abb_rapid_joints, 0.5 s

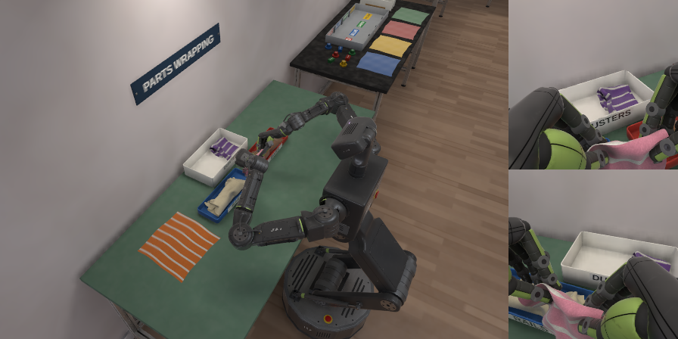R joints 99 45 -84 121 66 -60 96, 472 -28 217, 3 58 -82, 100 0 3, 0, tips 15 37 126, 21 53 126, 4 51 127, -13 47 122, -28 49 110. L joints 80 43 -63 120 57 -68 81, 493 37 220, 11 -53 -84, -98 6 -17, 0, tips 15 -36 125, 21 -50 125, 4 -47 126, -13 -47 122, -28 -49 109. Torso joints 346. Base. Camera -160 1021 1407, 37 -58 -73, -85 -53 -1
T_ROB_R: MoveAbsJ [98.8,45.0,-83.8,120.8,65.9,-59.8,96.3], vmax, fine, tool0;
T_ROB_R: g_MoveTo 0.2;
T_ROB_R: Set_thumb [15.1,36.9,126.0];
T_ROB_R: Set_index [21.2,52.9,126.2];
T_ROB_R: Set_middle [4.2,51.2,127.3];
T_ROB_R: Set_ring [-12.8,47.4,121.6];
T_ROB_R: Set_little [-27.9,49.2,109.6];
T_ROB_L: MoveAbsJ [80.4,42.5,-63.2,119.7,57.3,-68.4,81.2], vmax, fine, tool0;
T_ROB_L: g_MoveTo 0.0;
T_ROB_L: Set_thumb [15.2,-35.5,125.5];
T_ROB_L: Set_index [20.7,-49.8,125.4];
T_ROB_L: Set_middle [4.1,-47.2,126.1];
T_ROB_L: Set_ring [-12.7,-47.0,121.8];
T_ROB_L: Set_little [-28.0,-48.9,108.7];
Set_torso [346.5];
Set_base [0.0,0.0,0.0];

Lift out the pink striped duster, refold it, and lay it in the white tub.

T_ROB_R: MoveAbsJ [97.2,42.5,-84.7,113.6,61.1,-56.1,89.0], vmax, fine, tool0;
T_ROB_R: g_MoveTo 0.0;
T_ROB_R: Set_thumb [17.0,61.3,116.8];
T_ROB_R: Set_index [19.9,40.1,121.2];
T_ROB_R: Set_middle [4.6,41.7,122.3];
T_ROB_R: Set_ring [-12.8,47.5,121.7];
T_ROB_R: Set_little [-27.7,49.6,109.6];
T_ROB_L: MoveAbsJ [82.9,38.9,-65.3,113.1,56.9,-70.9,76.3], vmax, fine, tool0;
T_ROB_L: Set_thumb [17.3,-57.5,117.8];
T_ROB_L: Set_index [19.5,-36.9,120.8];
T_ROB_L: Set_middle [4.7,-41.3,123.0];
T_ROB_L: Set_ring [-12.7,-47.7,121.8];
T_ROB_L: Set_little [-27.6,-49.4,109.2];
Set_base [0.0,0.1,0.0];
